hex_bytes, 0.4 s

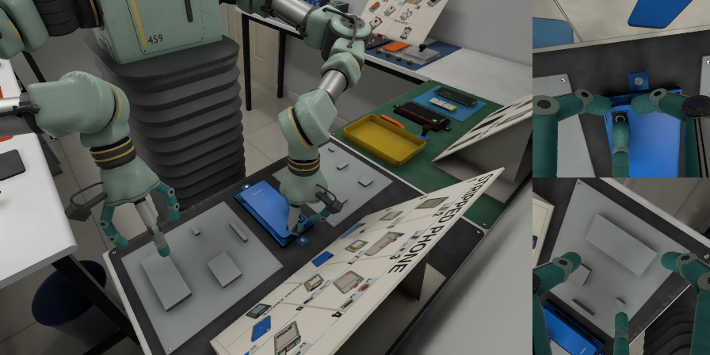R -203 427 290, 18 95 -27, -60 32 73, 98, tips 0 -57 147, 49 28 147, -49 29 147. L 86 500 370, 8 99 -13, -48 -8 -88, 22, tips 0 20 133, 17 -10 132, -15 -9 128. Base. Camera 517, 1 70 72, 100 -1 0

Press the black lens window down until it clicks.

8017F580B8008008004F7800800800800800800800800800840821715800800800CE58008008008008008007E37FC81F800800800
